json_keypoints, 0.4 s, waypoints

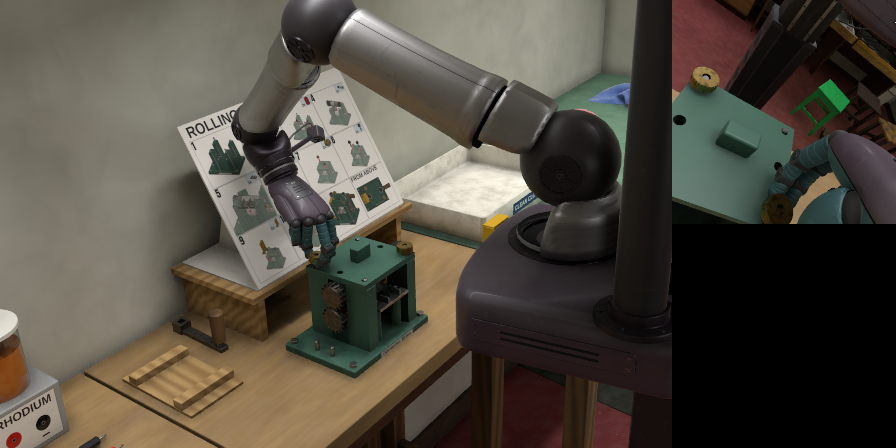R 502 -109 158, 0 0 -100, -94 34 0, 19, tips 15 29 124, 24 63 125, 6 63 125, -10 43 56, -22 42 51. Camera -195 950 798, 48 -77 -42, -86 -50 -6
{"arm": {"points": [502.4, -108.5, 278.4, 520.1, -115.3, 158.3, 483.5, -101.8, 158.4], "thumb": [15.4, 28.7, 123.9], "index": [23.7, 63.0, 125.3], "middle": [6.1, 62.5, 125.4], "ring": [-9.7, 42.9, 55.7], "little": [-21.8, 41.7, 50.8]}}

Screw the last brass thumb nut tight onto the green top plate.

{"arm": {"points": [502.4, -108.5, 277.8, 521.6, -116.3, 157.8, 483.0, -101.5, 157.8], "thumb": [15.3, 26.6, 123.9], "index": [23.8, 65.3, 125.4], "middle": [6.2, 64.9, 125.5], "ring": [-9.8, 43.2, 55.5], "little": [-21.4, 41.7, 50.8]}}
